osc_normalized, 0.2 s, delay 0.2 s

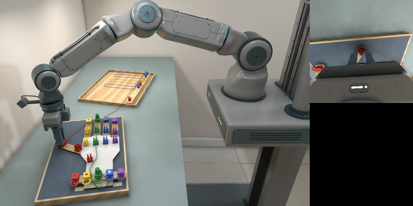R 714 173 58, 1 0 -100, 15 -99 0, 23. Base. Camera 389 839 569, 1 -87 -49, -100 0 -1

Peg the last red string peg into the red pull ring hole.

[-0.025, -0.042, 0.096, 0.000, 0.000, 0.000, 0.58, 0.000, 0.000, 0.000]
